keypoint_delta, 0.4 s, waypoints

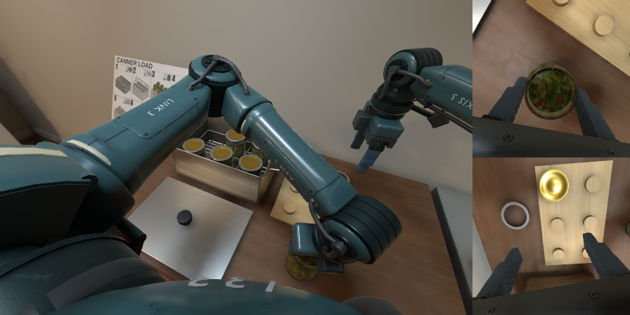R 304 330 361, -1 100 0, -28 0 -96, 80. L 154 423 171, 2 96 27, 100 0 -9, 62. Base. Head 33 43. Camera 521, 0 68 73, 100 0 0

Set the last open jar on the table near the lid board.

R500500500500500500500500500 L499502501524499496480501500 B500500500 E499500
